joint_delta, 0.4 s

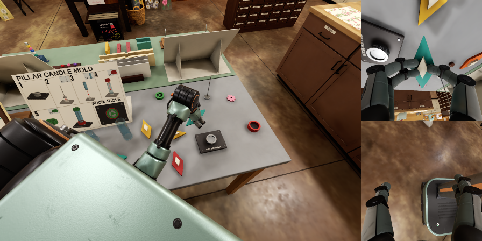R joints -41 15 72 25 -70 -107, -109 -313 630, -60 16 -78, -2 98 22, 126, tips 0 -75 146, 12 74 147, -12 74 147. L joints 8 -4 109 -3 -95 -114, 523 216 937, 37 -2 -93, 37 92 13, 13, tips 0 18 129, 12 -14 128, -12 -11 132. Torso joints 802. Base. Head 32 55. Camera 113 37 1553, 49 30 -82, 53 -85 0

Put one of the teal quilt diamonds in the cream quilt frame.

Rt500500500i500500500m500500500 L330630692571489824487t500494498i500500500m500511493 B500500500
